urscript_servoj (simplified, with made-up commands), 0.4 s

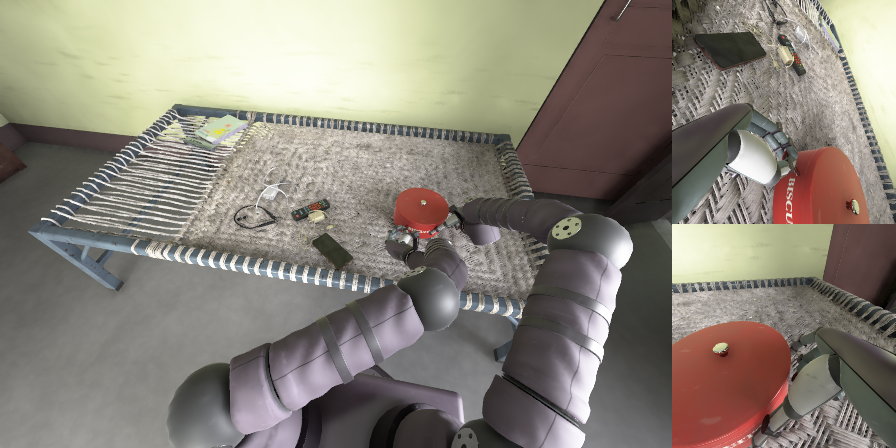R joints 18 58 10 78 29 -8 -14, 776 -260 475, 31 48 -82, 86 -52 2, 82, tips 15 -24 137, 15 110 141, 7 35 80, -9 32 70, -22 32 63. L joints -60 93 -44 70 129 -35 47, 700 -113 492, 95 -18 -26, -4 -88 48, 0, tips 17 -39 139, 24 -46 141, 6 -45 140, -9 -37 57, -23 -35 52. Torso joints 225. Camera 49 12 1265, 63 12 -77, 18 -98 0
right: servoj([0.3124, 1.0102, 0.1665, 1.3624, 0.5012, -0.1405, -0.2390])
right: rq_move(73)
right: set_thumb([0.015, -0.024, 0.137])
right: set_index([0.015, 0.110, 0.141])
right: set_middle([0.007, 0.035, 0.080])
right: set_ring([-0.009, 0.032, 0.070])
right: set_little([-0.022, 0.032, 0.063])
left: servoj([-1.0549, 1.6200, -0.7636, 1.2229, 2.2478, -0.6075, 0.8288])
left: rq_move(255)
left: set_thumb([0.017, -0.039, 0.139])
left: set_index([0.024, -0.046, 0.141])
left: set_middle([0.006, -0.045, 0.140])
left: set_ring([-0.009, -0.037, 0.057])
left: set_little([-0.023, -0.035, 0.052])
set_torso([0.225])

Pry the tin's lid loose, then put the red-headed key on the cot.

right: servoj([0.3005, 1.0143, 0.1579, 1.3566, 0.5083, -0.1401, -0.2359])
right: rq_move(74)
right: set_thumb([0.015, -0.025, 0.138])
right: set_ring([-0.009, 0.032, 0.069])
right: set_little([-0.022, 0.032, 0.062])
left: servoj([-1.0891, 1.6412, -0.8068, 1.2370, 2.2336, -0.5703, 0.9438])
left: set_thumb([0.016, -0.049, 0.135])
left: set_index([0.022, -0.039, 0.138])
left: set_middle([0.006, -0.040, 0.137])
